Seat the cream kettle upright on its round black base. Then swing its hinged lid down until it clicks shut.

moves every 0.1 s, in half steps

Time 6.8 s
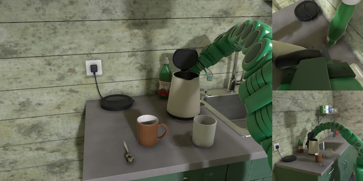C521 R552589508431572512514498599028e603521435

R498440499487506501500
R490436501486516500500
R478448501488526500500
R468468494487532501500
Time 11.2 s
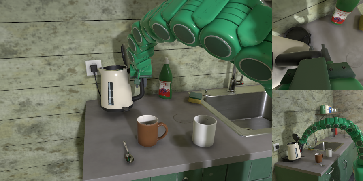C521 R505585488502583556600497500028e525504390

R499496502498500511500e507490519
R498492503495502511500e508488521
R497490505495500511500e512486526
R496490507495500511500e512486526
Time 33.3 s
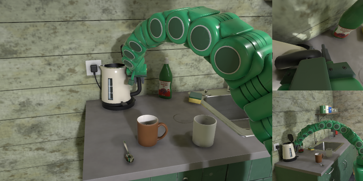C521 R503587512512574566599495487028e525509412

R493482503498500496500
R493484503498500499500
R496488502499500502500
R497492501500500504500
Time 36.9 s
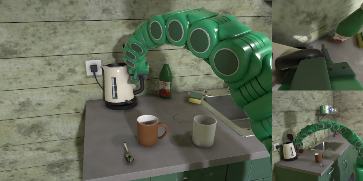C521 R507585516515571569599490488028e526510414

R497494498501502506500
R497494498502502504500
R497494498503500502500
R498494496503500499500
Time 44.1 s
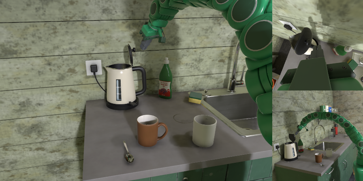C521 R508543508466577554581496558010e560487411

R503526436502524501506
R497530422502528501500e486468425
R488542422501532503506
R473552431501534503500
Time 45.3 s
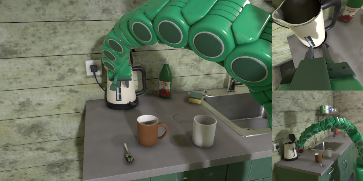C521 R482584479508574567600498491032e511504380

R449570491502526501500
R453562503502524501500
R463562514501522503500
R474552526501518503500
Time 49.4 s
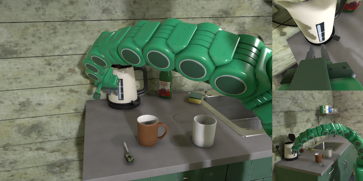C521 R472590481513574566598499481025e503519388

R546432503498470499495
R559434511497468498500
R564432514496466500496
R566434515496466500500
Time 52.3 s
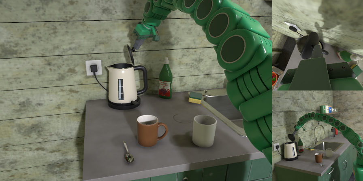C521 R498542513460579546575500566000e551495419

R446502492
R443512493
R446520492
R452526493
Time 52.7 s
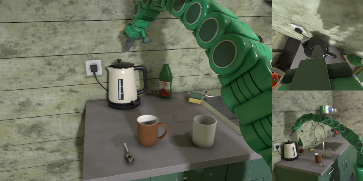C521 R485545511460579546575500566000e542497418

R459528493
R468522494
R478514498
R488506500
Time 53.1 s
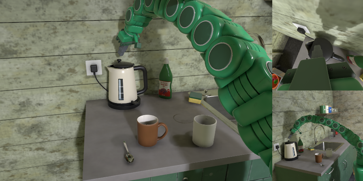C521 R478550510460579546575500566000e538499418

hold
hold
hold
R500500500
R500504500
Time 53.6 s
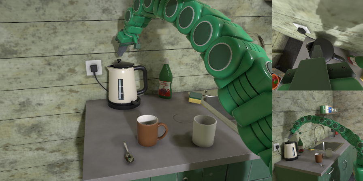C521 R478550510459579546575500566000e537500418

R500508500
R500510500
R498510499
R499512497
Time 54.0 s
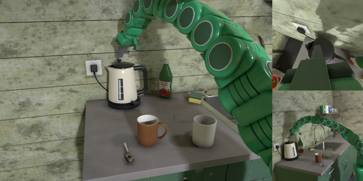C521 R478552510459579547575500566000e537500418

R501512498
R500512500
R500510500
R500510500
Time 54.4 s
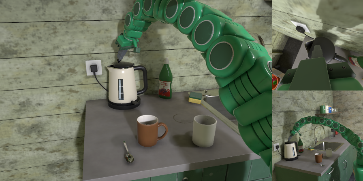C521 R478554510459579547575500566000e538500418

R500512500
R502514501
R501516503
R501518503
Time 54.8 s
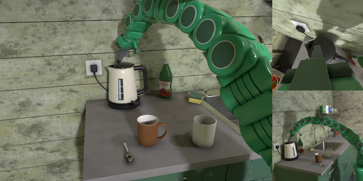C521 R478555510459578547575500566000e538500418

R500500500500500500500
R502500501498500499500
R501500503
hold
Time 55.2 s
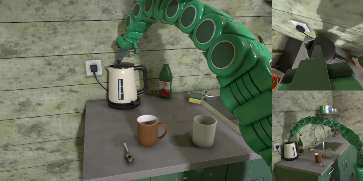C521 R478555510459579546575500566000e538500418

hold
hold
R502488501
R503474499500500500510
R506458494500500500507
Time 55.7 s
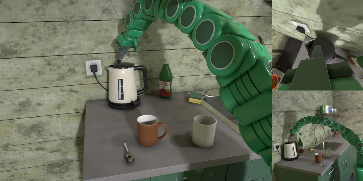C521 R478553510459579546575500566006e538500418

R510448488500500500524
R517438480
R524430473500500500540
R529426469500500500539
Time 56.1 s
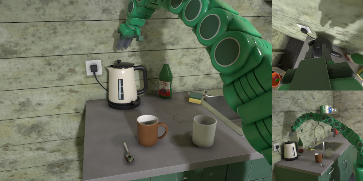C521 R481539506459578547575500566038e541493414

R531424465500500500540
R527432468498500499532
R523446474498500499527
R515462484
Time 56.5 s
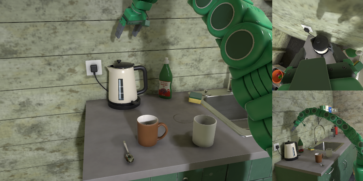C521 R488525499459579546575500566094e547484408

R509474489
R504488493
R501496498
hold
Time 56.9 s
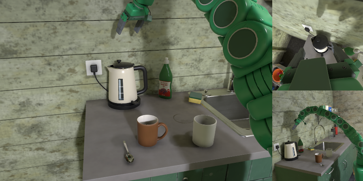C521 R489521497459579546575500566094e547482407

hold
hold
hold
hold
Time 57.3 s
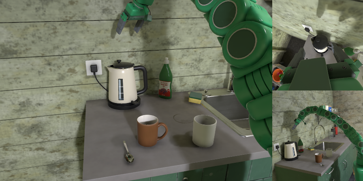C521 R489521497459579546575500566094e547482407

hold
hold
hold
hold
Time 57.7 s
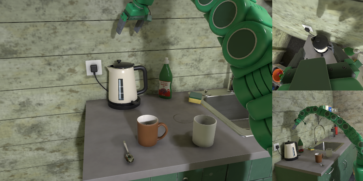C521 R489521497459579546575500566094e547482407

done
